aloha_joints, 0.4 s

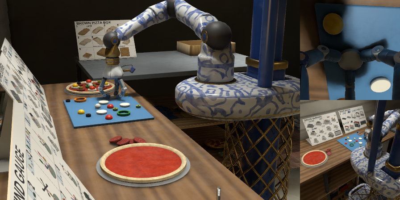R joints -91 -71 -112 106 -76 65 -52, 395 -302 15, -1 0 -100, 46 89 -1, 35, tips 0 -24 134, 22 13 133, -22 13 134. Torso joints 520. Base. Camera 743 1281 459, -30 -91 -27, -95 31 -1
[-1.594, -1.232, -1.955, 1.857, -1.327, 1.134, -0.907, 0.24, 0.000, -0.024, 0.134, 0.022, 0.013, 0.133, -0.022, 0.013, 0.134, 0.520, 0.000, 0.000, 0.000]

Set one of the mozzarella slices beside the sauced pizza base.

[-1.580, -1.202, -1.923, 1.865, -1.291, 1.157, -0.919, 0.13, 0.000, -0.020, 0.131, 0.018, 0.010, 0.130, -0.017, 0.010, 0.130, 0.520, 0.000, 0.000, 0.000]
